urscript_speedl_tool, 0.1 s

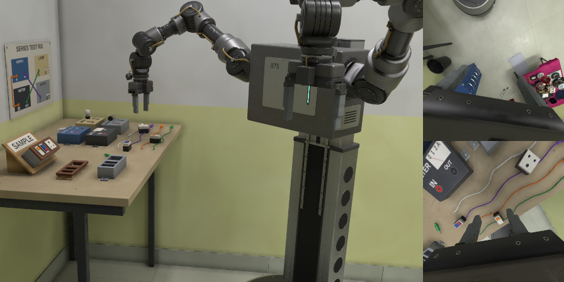R -291 385 1971, 1 100 0, 52 0 85, 56. L 219 199 970, 0 100 0, 69 0 -72, 110. Base. Camera 523, 1 25 97, 100 -3 0

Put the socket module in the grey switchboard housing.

speedl(in_tool([0.093, 0.192, 0.081, 0.01, -0.03, -1.21]), a=5) # right
rq_move(125) # right
speedl(in_tool([0.000, 0.000, 0.000, 0.00, 0.00, 0.00]), a=5) # left
rq_move(0) # left
set_base([0.000, 0.000, 0.00])
